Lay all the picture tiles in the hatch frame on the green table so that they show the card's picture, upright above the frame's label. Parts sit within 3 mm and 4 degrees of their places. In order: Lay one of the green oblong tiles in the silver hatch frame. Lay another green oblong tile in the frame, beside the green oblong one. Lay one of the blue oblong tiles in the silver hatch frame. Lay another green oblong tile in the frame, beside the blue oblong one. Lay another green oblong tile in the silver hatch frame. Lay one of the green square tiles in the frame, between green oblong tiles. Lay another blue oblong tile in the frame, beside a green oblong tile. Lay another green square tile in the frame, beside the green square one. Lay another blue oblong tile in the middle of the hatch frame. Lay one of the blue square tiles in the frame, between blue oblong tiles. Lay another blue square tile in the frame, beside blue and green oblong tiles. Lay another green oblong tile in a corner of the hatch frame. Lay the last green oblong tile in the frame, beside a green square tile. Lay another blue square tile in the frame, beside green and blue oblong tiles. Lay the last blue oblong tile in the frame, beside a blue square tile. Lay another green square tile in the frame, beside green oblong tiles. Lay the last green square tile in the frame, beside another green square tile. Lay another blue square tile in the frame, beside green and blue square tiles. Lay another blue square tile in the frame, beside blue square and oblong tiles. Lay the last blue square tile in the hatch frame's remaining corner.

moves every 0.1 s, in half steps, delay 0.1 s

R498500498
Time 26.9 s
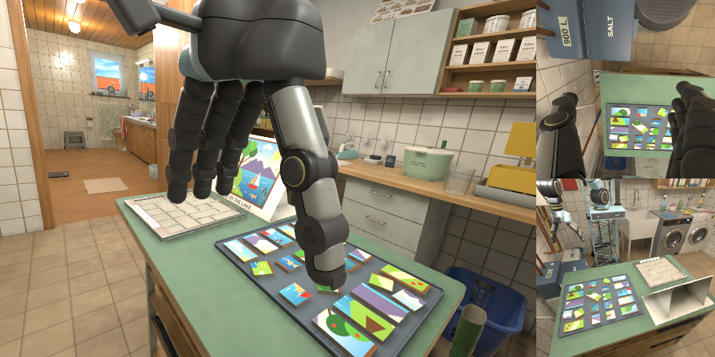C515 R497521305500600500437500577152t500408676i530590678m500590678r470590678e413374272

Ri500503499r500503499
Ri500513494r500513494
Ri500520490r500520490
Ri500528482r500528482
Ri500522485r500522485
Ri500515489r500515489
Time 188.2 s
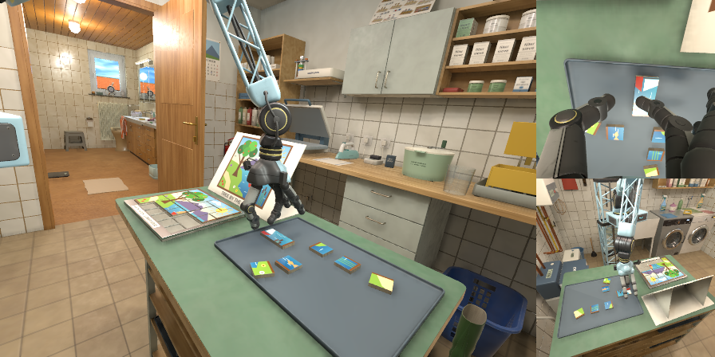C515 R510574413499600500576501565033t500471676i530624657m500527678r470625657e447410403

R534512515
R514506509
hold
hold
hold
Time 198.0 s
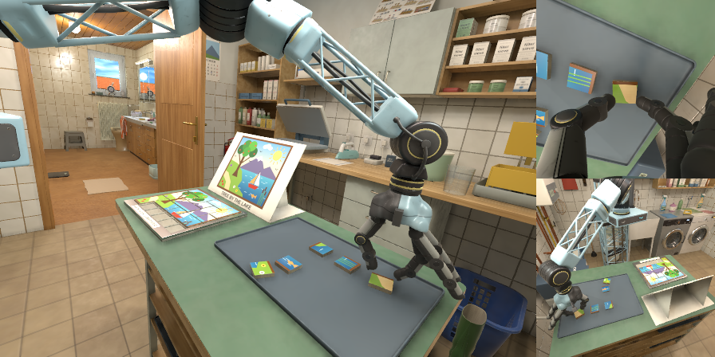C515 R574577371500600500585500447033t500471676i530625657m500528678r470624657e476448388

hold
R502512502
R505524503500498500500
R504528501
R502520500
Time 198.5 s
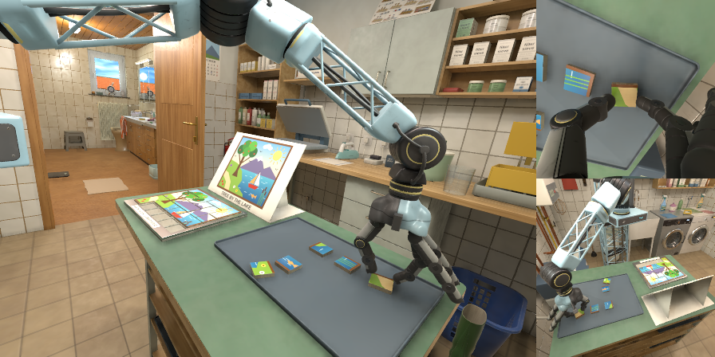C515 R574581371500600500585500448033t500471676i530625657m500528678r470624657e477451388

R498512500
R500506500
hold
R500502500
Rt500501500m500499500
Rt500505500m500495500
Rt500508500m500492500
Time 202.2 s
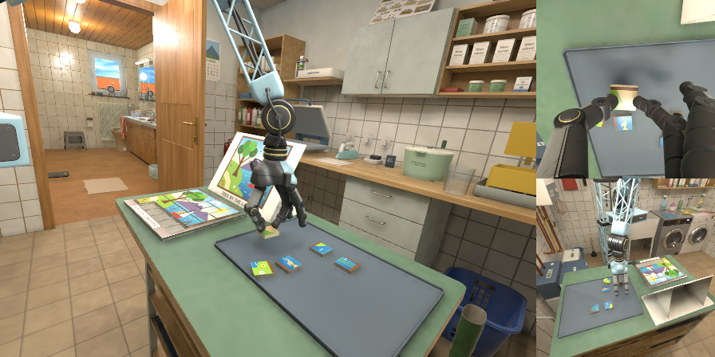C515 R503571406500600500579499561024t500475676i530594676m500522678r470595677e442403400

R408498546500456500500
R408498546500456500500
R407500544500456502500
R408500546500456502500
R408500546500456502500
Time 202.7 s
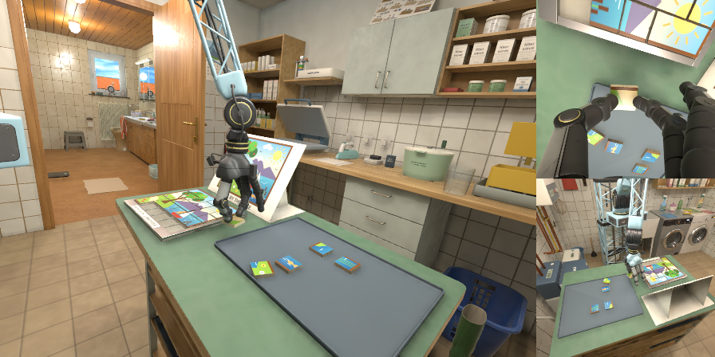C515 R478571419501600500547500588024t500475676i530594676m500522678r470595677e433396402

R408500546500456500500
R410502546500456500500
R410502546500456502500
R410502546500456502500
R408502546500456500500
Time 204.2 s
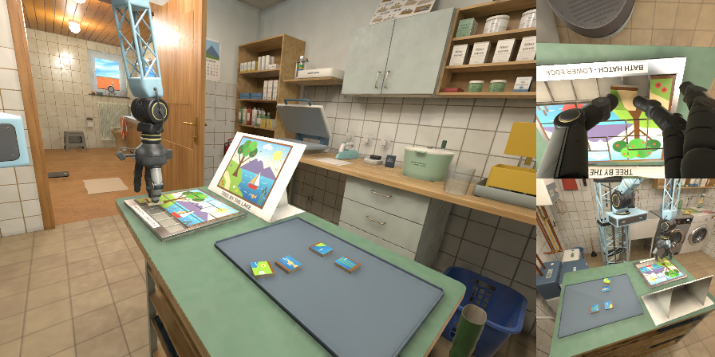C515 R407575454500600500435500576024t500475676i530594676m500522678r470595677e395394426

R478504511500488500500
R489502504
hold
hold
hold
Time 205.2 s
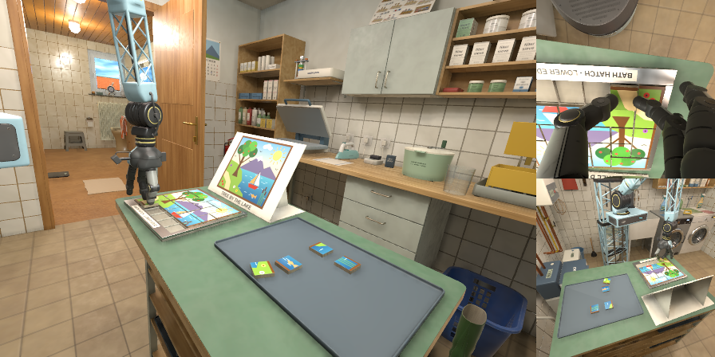C515 R403579456500600500431500572024t500475676i530594676m500522678r470595677e394397429

R500506500r500500499
R500504500t500505498i500508496m500492497r500508496
Rt500499499i500517491m500499499r500520488
Rt500496500i500527483m500504500r500528482
Rt500495500i500522485m500505500
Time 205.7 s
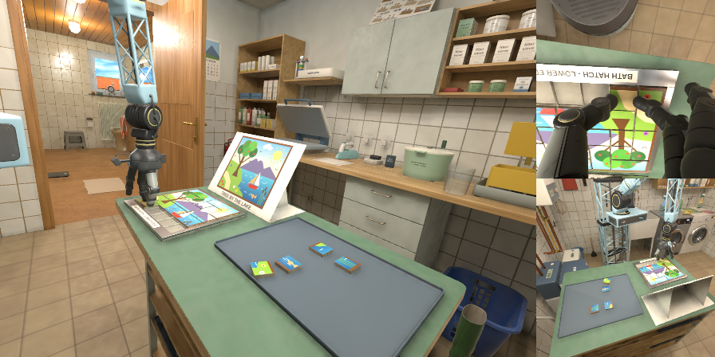C515 R403580456500600500431500572024t500474675i530610668m500522678r470611667e394398430

Ri500515489
Rr500505495
Rt500499500
Ri500501499
hold
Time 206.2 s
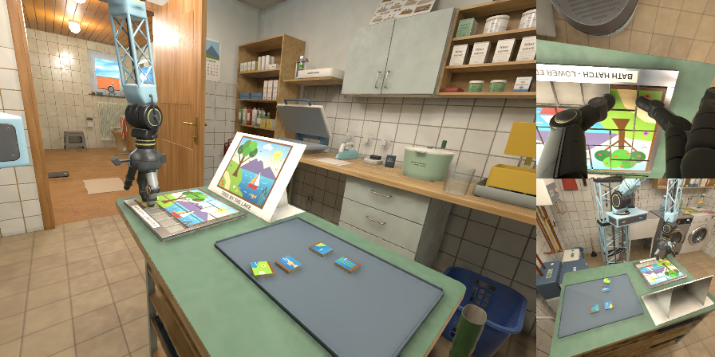C515 R403580456500600500431500572033t500471676i530623659m500527678r470624657e394398430

Rr500500501
hold
Rr500500501
hold
R500492500
R503482497
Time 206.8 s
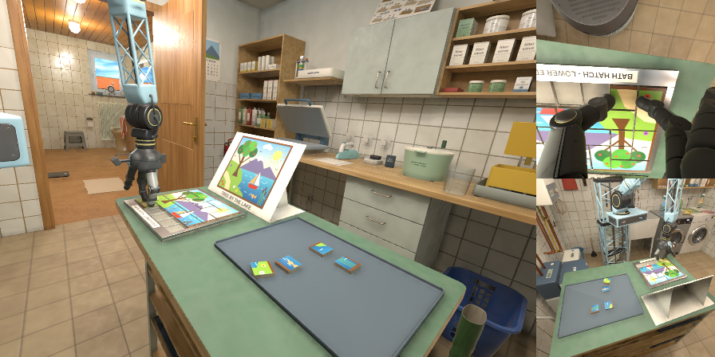C515 R403580456500600500431500572033t500471676i530623658m500527678r470625657e394398430

R519472484500502500500
R540468469500506500500
R567468449500510500500
R588472432500512500500
R598480422500514500500
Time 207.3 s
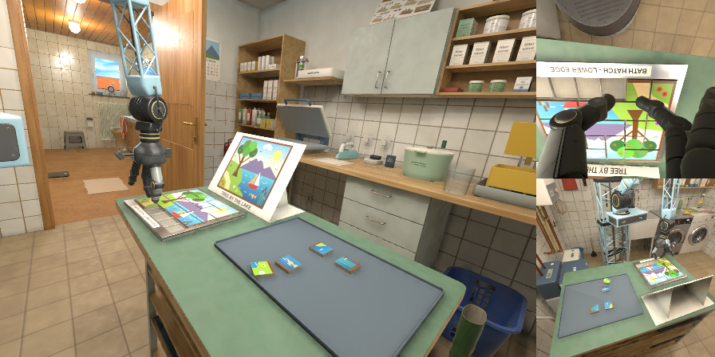C515 R414572448500600500435500576033t500471676i530623658m500527678r470624658e403390418

R600484424500514500500
R598490424500514500500
R598492422500514500500
R600494422500514500500
R600496424500514500500
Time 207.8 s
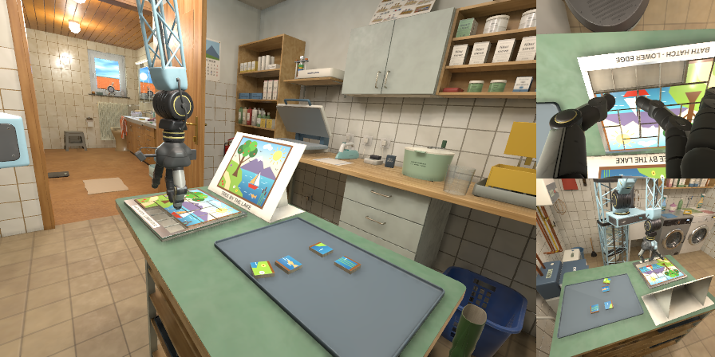C515 R441569426500600501445499583033t500471676i530623658m500527678r470624658e423388400

R598500424498514500500
R598502422498514500500e552508446
R600502424500514498500e550510446
R600504422500514498500
R600508422500514498500
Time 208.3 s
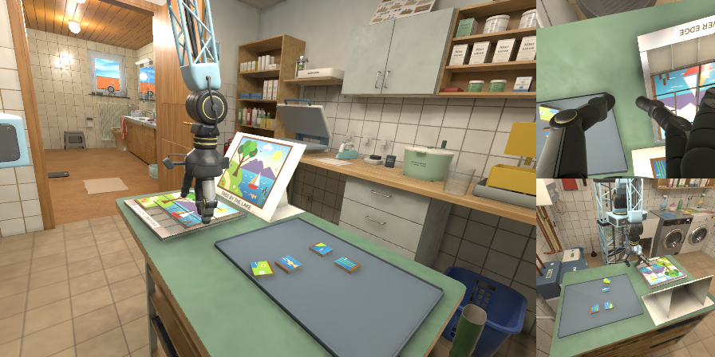C515 R468569406500600500456500590033t500471676i530623658m500527678r470624658e439390383

R598512422500514500500
R598514424500516500500
R596518424500514498500
R588520432500512498500
R574522443500510498500
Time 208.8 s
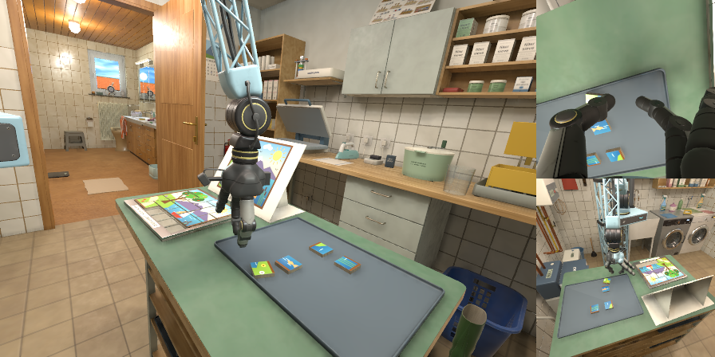C515 R495573385500600500469500595033t500471676i530623658m500527678r470624658e454398366

R551520461500508498500
R530514477
R512506491500502498500r500501499
R503502497
hold
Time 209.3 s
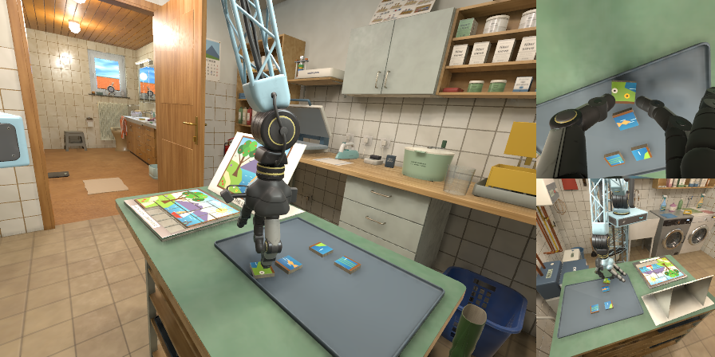C515 R505577377500600500474500596033t500471676i530623658m500527678r470624658e458402362

hold
hold
R500498500
hold
R500498500
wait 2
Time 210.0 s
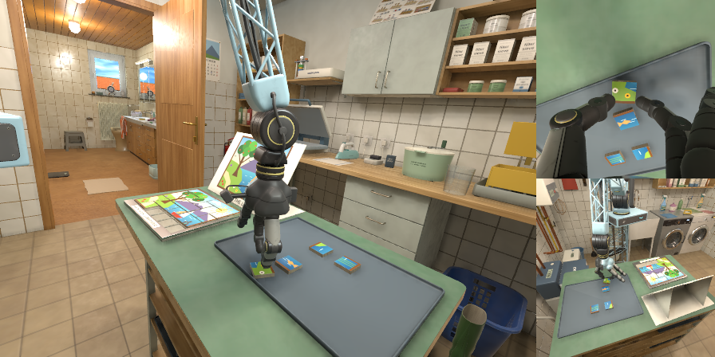C515 R505576377501600500473500596033t500471676i530623658m500527678r470623658e458402363

hold
R498512500
R496524501
R498526500
R500520498
R500512498
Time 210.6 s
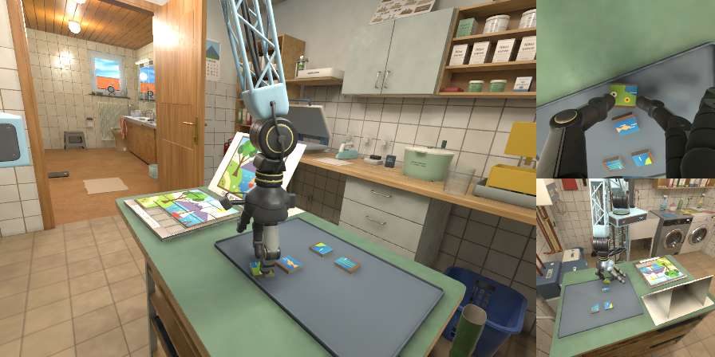C515 R504581377500600500473500596033t500471676i530623658m500527678r470623658e461405363

R500506500
hold
Rt500502500m500499500
Rt500505500m500495500
Rt500509500m500492500
Rt500511500m500489500
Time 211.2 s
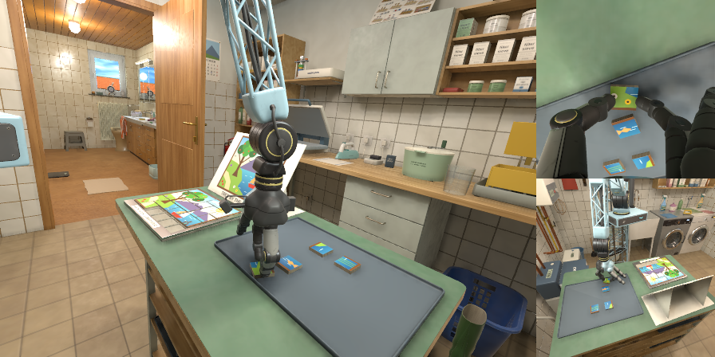C515 R504582377501600500473500596029t500473676i530623658m500525678r470623658e461406364

Rt500503499i500501499m500495499r500501499
Rt500504498i500498502m500492497r500498502
Rt500506497i500493506m500488495r500493506
Ri500491508r500490508
Ri500490508r500490508
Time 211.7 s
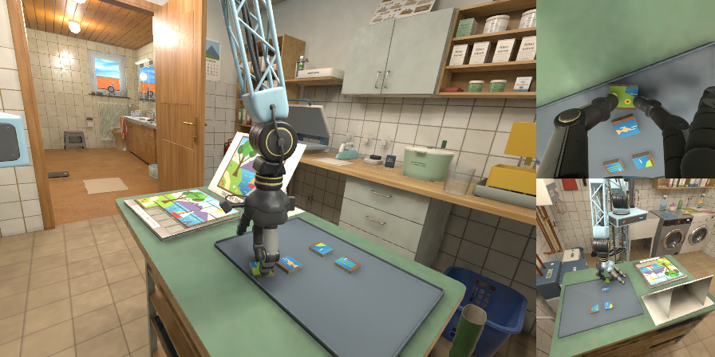C515 R504582377501600500473500596024t500476676i530619662m500523678r470620662e461406363

Ri500492506r500492506
Ri500493505r500494504
Ri500496503
R500496498
R500490498r500496502
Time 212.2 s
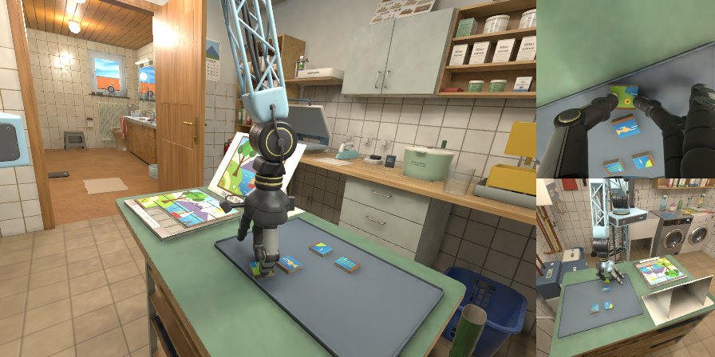C515 R504582377501600500473500596024t500476676i530609670m500523678r470608670e461406364

R500480500r500495503
R497472503500502500500e481480508
R486472511500514502500r500495503e476478520
R470476523498528502500e472476531
R451478539498542500500e463474547
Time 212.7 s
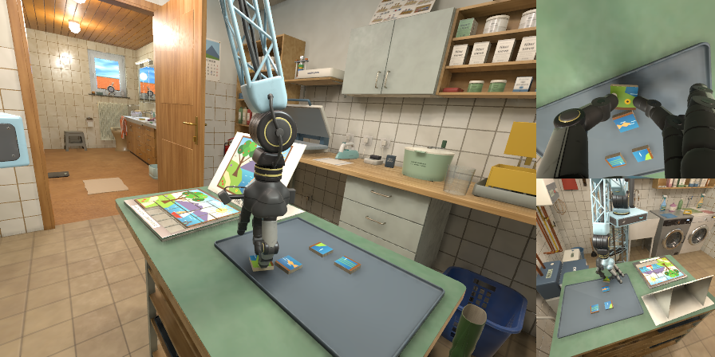C515 R502576378500600501481499598024t500476676i530608670m500522678r470602673e456400367

R433480551500556500500e454472563
R423484559500564500500e448474572
R419488562498568500500
R417490563498568500500
R415492563500566500500
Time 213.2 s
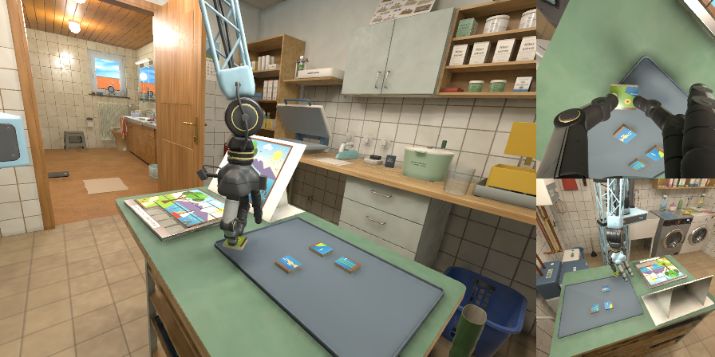C515 R483572393500600500536500593023t500476676i530608670m500522678r470601674e441394385

R417494563500566500500
R419496562498568502500
R418498564498568502500
R415500563500568500500
R419500560500566500500
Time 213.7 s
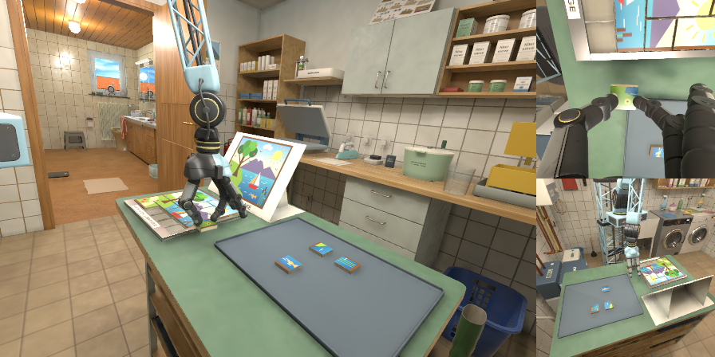C515 R461571410500600499585500553023t500476676i530608670m500522678r470601674e424391404

R421500560500564502500
R425502559500562500500
R426504555500560500500e421504560
R428504554500560500500e420508556
R430506556500558500500e419510552
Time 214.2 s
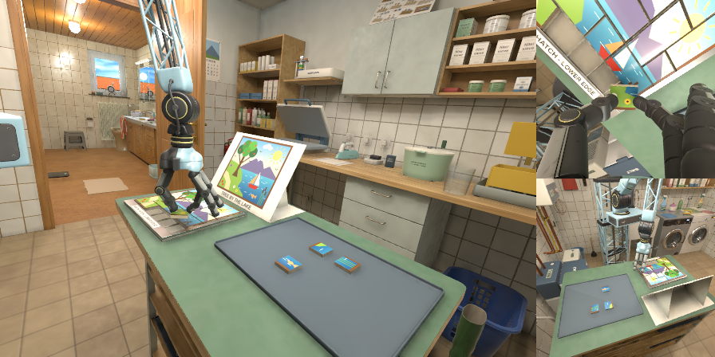C515 R440571426500600500600500495023t500476676i530608670m500522678r470601674e403392420

R430508554500558500500e416512548
R428508554500558500500e414514547
R430510554500558500500e413516543
R439512548500552500500
R451512537500542500500
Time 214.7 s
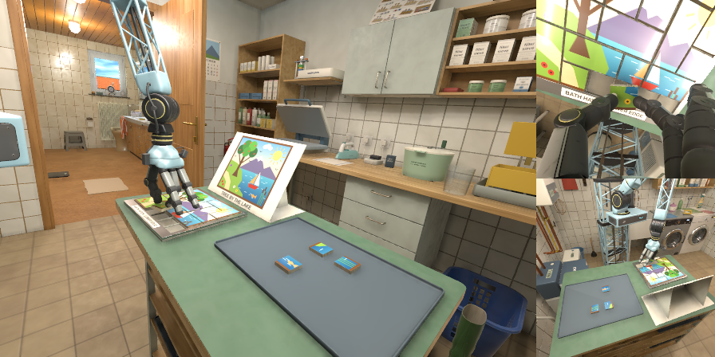C515 R421574440500600500583500444023t500476676i530608670m500522678r470601674e380396432

R467510525500530500500
R479508515500518500500
R491504508502508500500
hold
hold
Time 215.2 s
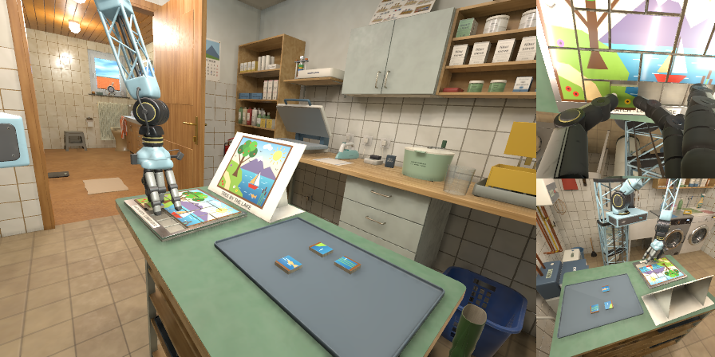C515 R414576445500600500569500428023t500476676i530608670m500522678r470601674e375398435

hold
hold
hold
hold
R500500498
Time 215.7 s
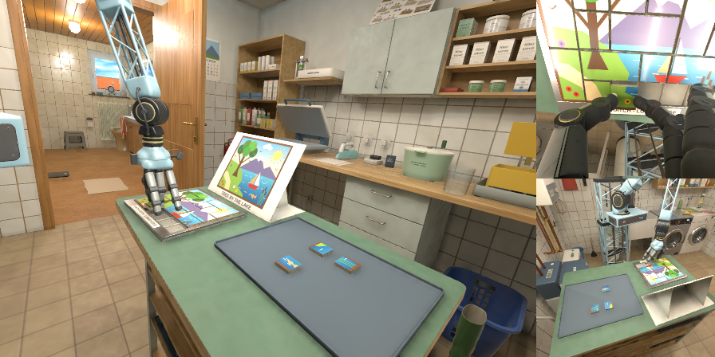C515 R414576445500600500570500428023t500476676i530608670m500522678r470601674e375398434

hold
hold
R500500500498502500500
hold
R500504502500500500500
R504510501
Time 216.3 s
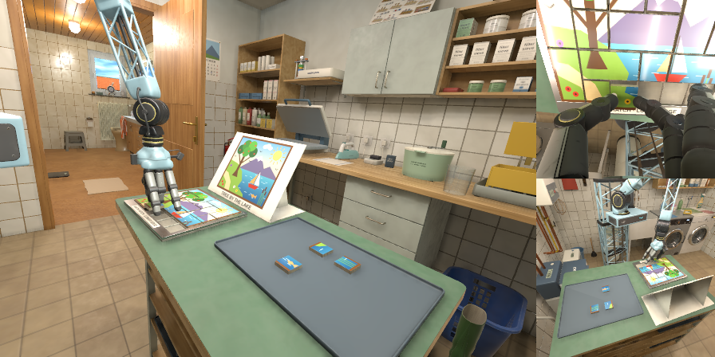C515 R414576445500600499569500428023t500476676i530608670m500522678r470601674e374399435

R504514499
R500514500
R500512500
R500508500
R500504500t500506498i500502499m500490496r500502499
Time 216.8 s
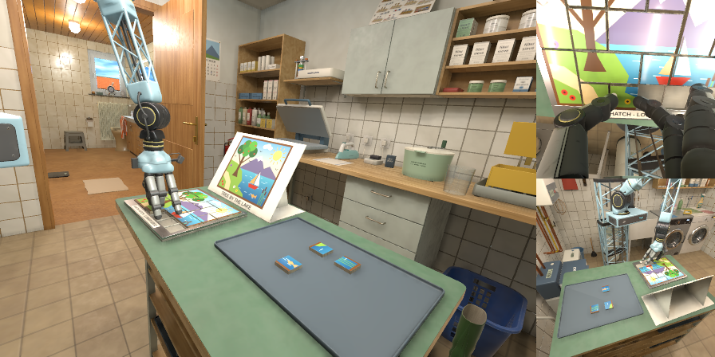C515 R414580445500600500569500428023t500476676i530608670m500522678r470601674e378401437

Rt500502499i500505496m500496498r500511493
Rt500497500i500513490m500502500r500514491
Rt500495500m500505500r500520485
R500500500t500495500i500511491r500516487
Ri500507494r500511491
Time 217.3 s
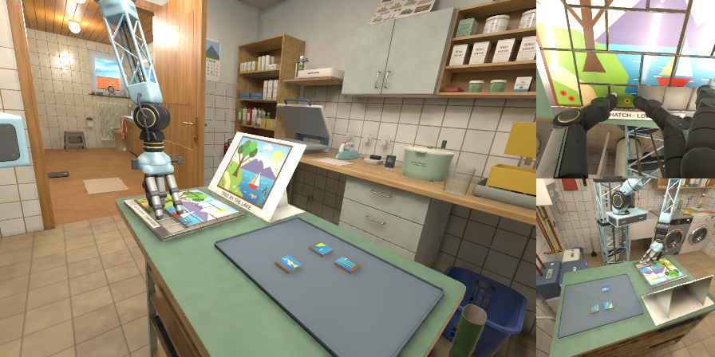C515 R414580445500600500569500428029t500473676i530619662m500525678r470617663e378401437

Rt500499500
hold
hold
hold
R500492500
R504482499
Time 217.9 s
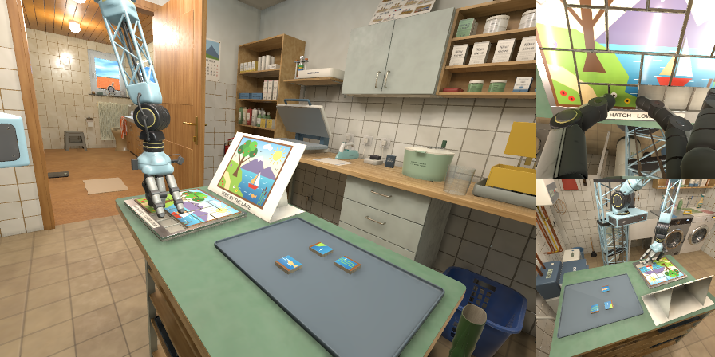C515 R414580445500600500569500428033t500471676i530625657m500527678r470625657e378401437

R525472491
R551468481
R588470471500502500500
R615474463e553498489
R628480459500502500500e564508493
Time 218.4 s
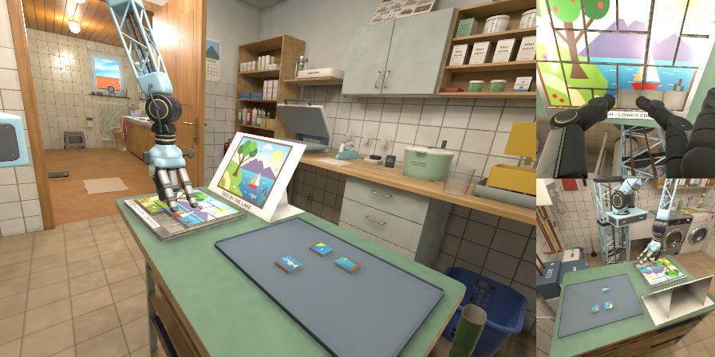C515 R432572440500600500569500427033t500471676i530625657m500527678r470625657e384397432

R628484459500502500500
R630488458500504500500
R630492458
R630496456
R630498458500502498500
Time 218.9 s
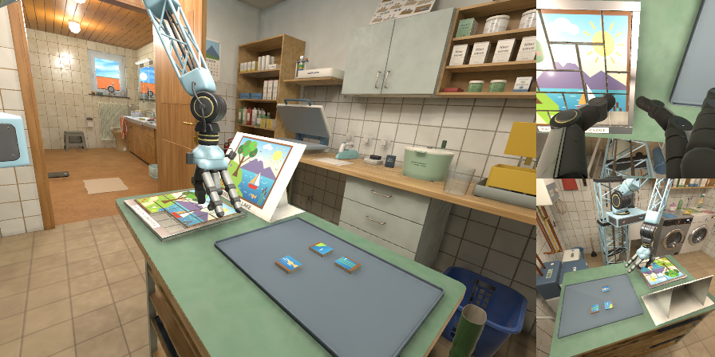C515 R467569428499600500567500426033t500471676i530625657m500527678r470625657e405402430

R630498456e574538494
R628500459500502500500e574542494
R628504459500504500500e580544489
R630506458e581546485
R630508456e582550481
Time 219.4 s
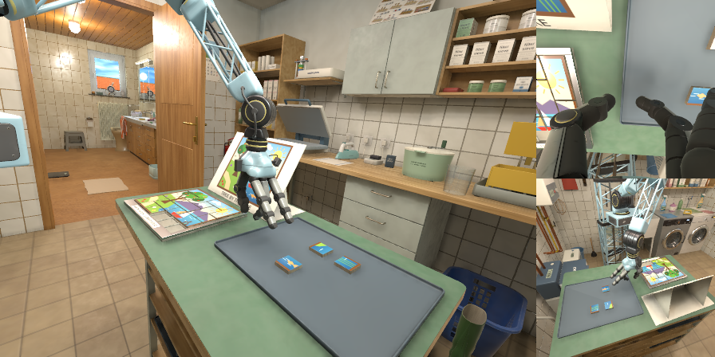C515 R498569418499600500565500424033t500471676i530625657m500527678r470625657e422411428

R630510458502502498500e581554477
R628514459
R626518459500502498500
R614520461
R595522468502502498500
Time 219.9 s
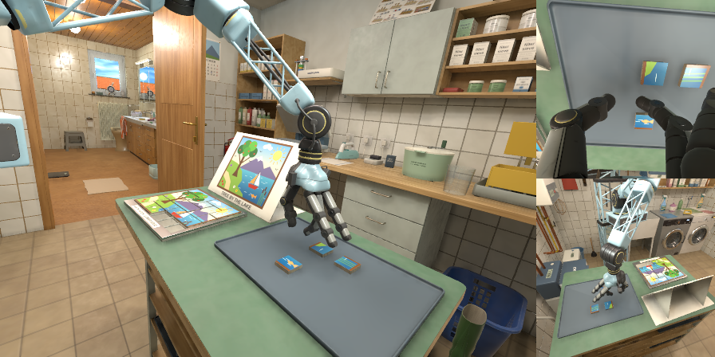C515 R536573406499600499565500424033t500471676i530625657m500527678r470625657e448431420

R567520478
R541514489
R516508499
hold
hold
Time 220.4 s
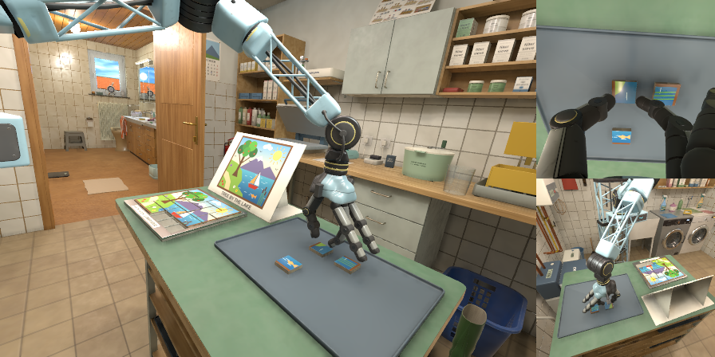C515 R546577403499600500564500423033t500471676i530625657m500527678r470625657e455438416

hold
hold
R500498500
hold
R500498500
hold
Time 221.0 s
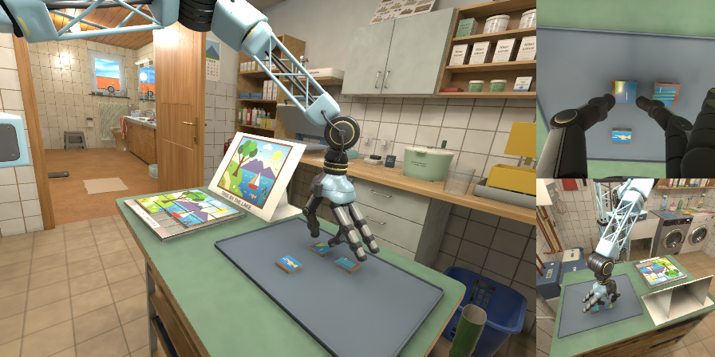C515 R546577403500600500564500423033t500471676i530625657m500527678r470625657e455437416

hold
R502512502
R505524503500498500500e504522507
R503526503e506522507
R500520502500498500500
R500512498
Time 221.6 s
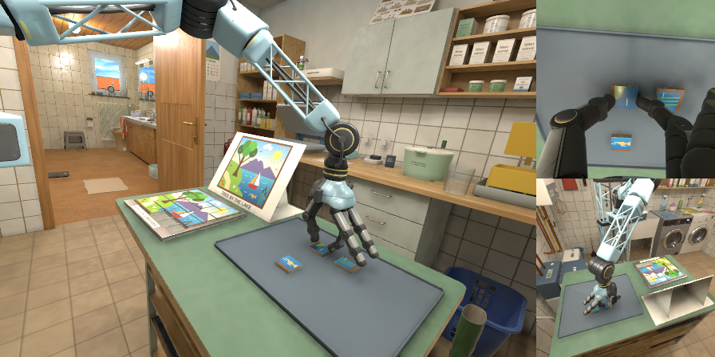C515 R547581403500600500565500424033t500471676i530625657m500527678r470625657e456441417

R500508498
hold
hold
Rt500503500m500496500
Rt500507500m500493500
Rt500510500m500490500
